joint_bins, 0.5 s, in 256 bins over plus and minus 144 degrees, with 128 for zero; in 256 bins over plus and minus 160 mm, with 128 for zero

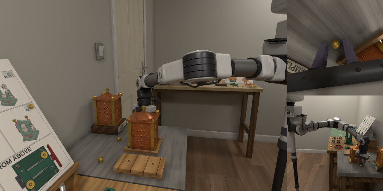R joints -40 95 106 96 -89 -79 -117, 770 -29 820, 1 12 -99, -88 47 5, 34. Torso joints 635. Base. Camera 557 794 1188, 24 -94 -23, -97 -24 -2

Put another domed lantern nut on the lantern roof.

128 128 128 127 128 128 128 0 128 128 128 128
